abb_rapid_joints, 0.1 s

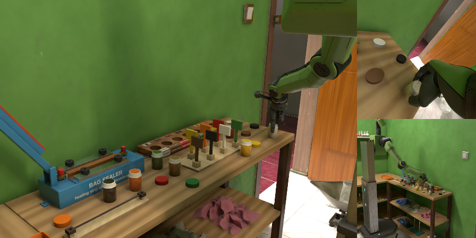R joints 17 33 43 -42 60, 457 -566 844, -1 0 -100, 43 -90 0, 37, tips 15 20 125, 24 72 125, 6 71 125, -10 40 67. Torso joints 895. Base. Camera -227 704 1320, 66 -68 -30, -71 -70 1
MoveAbsJ [16.7,32.9,43.1,-42.3,59.8], vmax, fine, tool0;
g_MoveTo 36.6;
Set_thumb [15.0,20.0,124.7];
Set_index [23.9,72.3,125.4];
Set_middle [5.9,70.8,125.2];
Set_ring [-10.1,40.0,66.5];
Set_torso [894.7];
Set_base [0.0,0.0,0.0];

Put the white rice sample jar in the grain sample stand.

MoveAbsJ [16.4,33.0,43.5,-42.6,59.9], vmax, fine, tool0;
g_MoveTo 19.7;
Set_thumb [15.5,31.6,122.2];
Set_index [22.9,66.7,124.4];
Set_middle [5.9,68.5,124.2];
Set_ring [-10.1,40.0,64.5];
